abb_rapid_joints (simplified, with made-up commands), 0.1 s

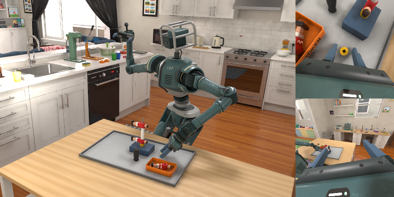R joints 38 66 44 112 -60 88 -12, 298 -359 557, 67 73 -7, 73 -65 21, 110. L joints 98 96 -129 98 -56 31 -60, 405 460 26, 52 -37 -77, -58 -81 0, 46. Torso joints 397. Base. Camera 1136 1557 792, -47 -82 -32, -87 48 4
T_ROB_R: MoveAbsJ [37.9,66.0,44.0,112.2,-59.8,87.7,-12.0], v10, fine, tool0;
T_ROB_R: g_MoveTo 110.0;
T_ROB_L: MoveAbsJ [98.3,95.6,-128.8,98.4,-55.6,30.7,-60.5], v10, fine, tool0;
T_ROB_L: g_MoveTo 46.4;
Set_torso [397.3];
Set_base [0.0,0.0,0.0];

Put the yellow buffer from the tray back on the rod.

T_ROB_L: MoveAbsJ [98.2,95.5,-128.9,98.2,-55.2,30.5,-60.9], v20, fine, tool0;
Set_base [-0.2,0.0,0.0];
